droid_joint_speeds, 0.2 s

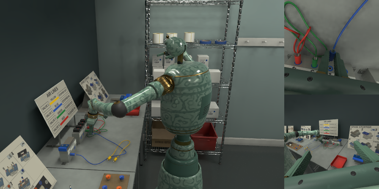R joints 18 66 29 115 -70 86 -59, 383 -312 457, 37 91 -17, 93 -37 1, 110. L joints 49 71 -56 93 93 -87 77, 461 483 46, 15 8 -99, -52 86 0, 14. Torso joints 360. Base. Camera -651 1444 834, 55 -77 -34, -81 -58 0

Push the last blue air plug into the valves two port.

[0.01, 0.00, -0.01, 0.00, 0.00, -0.01, 0.00, 0.00, 0.00, -0.02, 0.00, -0.03, -0.01, 0.01, -0.02, 1.00, 0.000, 0.000, 0.000, 0.00]
